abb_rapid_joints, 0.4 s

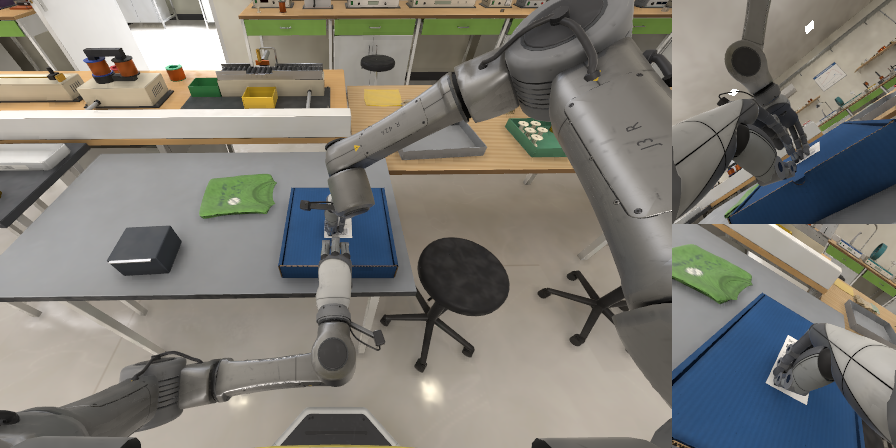R joints 102 29 -114 96 -119 45 -70, 592 15 74, -10 13 -99, 100 0 -10, 0, tips 18 46 134, 25 56 135, 6 52 134, -12 55 131. L joints 20 19 -77 109 -69 -86 86, 487 -7 99, 82 2 -57, -57 -1 -82, 27, tips 15 -29 134, 25 -72 135, 7 -72 135, -11 -73 132. Torso joints 728. Base. Head 0 49. Camera 131 0 624, 66 0 -75, 0 -100 0
T_ROB_R: MoveAbsJ [102.4,28.9,-114.4,95.7,-118.6,45.0,-70.1], vmax, fine, tool0;
T_ROB_R: g_MoveTo 0.0;
T_ROB_R: Set_thumb [17.7,45.6,134.4];
T_ROB_R: Set_index [24.8,56.3,135.0];
T_ROB_R: Set_middle [6.0,52.2,133.6];
T_ROB_R: Set_ring [-11.5,54.5,130.8];
T_ROB_L: MoveAbsJ [20.1,19.2,-77.4,109.4,-69.0,-86.1,86.5], vmax, fine, tool0;
T_ROB_L: g_MoveTo 26.9;
T_ROB_L: Set_thumb [15.1,-29.2,133.8];
T_ROB_L: Set_index [24.7,-72.3,135.5];
T_ROB_L: Set_middle [7.0,-72.1,135.0];
T_ROB_L: Set_ring [-11.1,-73.0,131.6];
Set_torso [728.4];
Set_base [0.0,0.0,0.0];
Set_head [0.1,48.7];

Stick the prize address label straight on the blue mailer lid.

T_ROB_R: MoveAbsJ [102.5,29.0,-114.4,95.5,-117.8,44.8,-70.8], vmax, fine, tool0;
T_ROB_R: Set_thumb [18.8,49.7,132.9];
T_ROB_R: Set_index [24.1,55.0,134.3];
T_ROB_R: Set_middle [6.1,53.7,135.0];
T_ROB_R: Set_ring [-11.5,55.2,131.2];
T_ROB_L: MoveAbsJ [20.2,19.2,-77.4,109.5,-68.9,-86.1,86.3], vmax, fine, tool0;
T_ROB_L: Set_thumb [15.2,-28.9,133.8];
T_ROB_L: Set_middle [7.0,-72.2,135.0];
T_ROB_L: Set_ring [-11.0,-72.6,131.5];
Set_torso [727.6];
